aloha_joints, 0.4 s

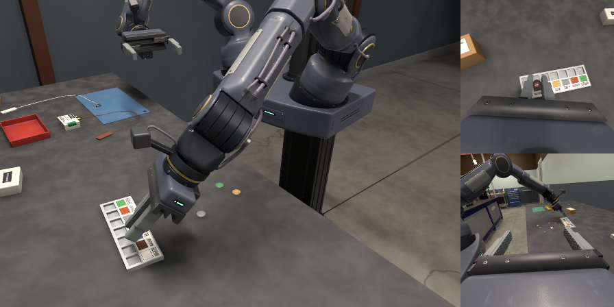R joints 28 27 1 120 69 75 28, 412 -141 186, 28 96 -7, 96 -28 0, 110. L joints 0 61 -25 54 46 41 107, 750 245 50, 54 -34 -77, -53 -85 0, 16. Torso joints 515. Camera 972 663 461, -62 -59 -51, -70 72 2
[0.004, 1.071, -0.434, 0.945, 0.802, 0.710, 1.867, 0.15, 0.487, 0.469, 0.012, 2.095, 1.205, 1.317, 0.482, 1.00, 0.515]

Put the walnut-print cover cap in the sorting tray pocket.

[0.014, 1.130, -0.434, 0.874, 0.802, 0.713, 1.888, 0.12, 0.487, 0.470, 0.012, 2.095, 1.204, 1.318, 0.482, 1.00, 0.515]
